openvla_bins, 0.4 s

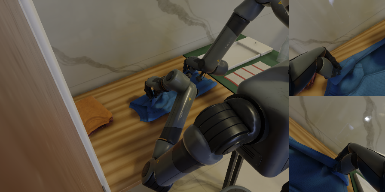R 220 -128 1205, -18 40 90, -53 -81 25, 0, tips 15 38 124, 24 50 125, 6 51 125, -13 47 121. L 49 -12 1064, -6 61 79, 69 60 -40, 0, tips 13 -38 124, 23 -46 123, 6 -51 126, -13 -47 121. Base. Camera 766, -10 -74 -66

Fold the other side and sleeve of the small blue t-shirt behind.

127 130 132 128 128 128 0 128 128 128 128 128 128 128 128 128 128 128 128 128 138 138 130 127 127 0 128 128 128 128 128 128 128 128 128 128 128 128 128 128 128
